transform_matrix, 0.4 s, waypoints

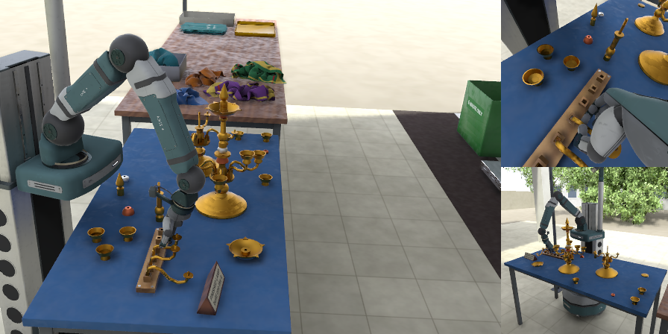R 401 -78 56, -11 -56 -82, -35 80 -49, 0, tips 18 36 106, 19 53 108, 7 44 67. Base. Camera 1007 -1254 931, -26 87 -42, 95 31 4
matrix: -0.930 -0.349 -0.112 0.401 -0.232 0.798 -0.556 -0.078 0.284 -0.492 -0.823 0.056; gripper: 0.000; thumb: 0.018 0.036 0.106; index: 0.019 0.053 0.108; middle: 0.007 0.044 0.067
base: 0.000 0.000 0.000

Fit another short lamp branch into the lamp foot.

matrix: -0.930 -0.354 -0.101 0.401 -0.239 0.790 -0.565 -0.078 0.280 -0.501 -0.819 0.083; thumb: 0.019 0.049 0.098; index: 0.022 0.039 0.097; middle: 0.007 0.044 0.064
base: 0.000 0.000 0.001
